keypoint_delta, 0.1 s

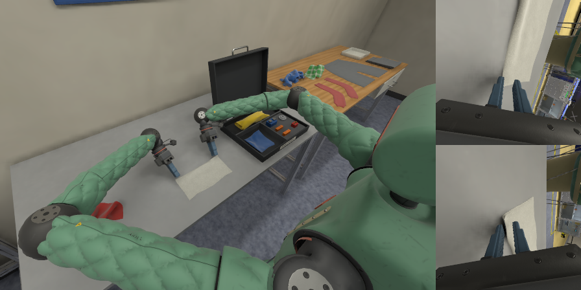R 10 744 717, 33 70 -63, 45 -70 -55, 18. L -169 743 570, 56 70 -45, 44 -71 -55, 18. Base. Camera 772, 3 69 72, 100 -4 0

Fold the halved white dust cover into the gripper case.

R493492508497505505499507504 L491493509499506505496504505
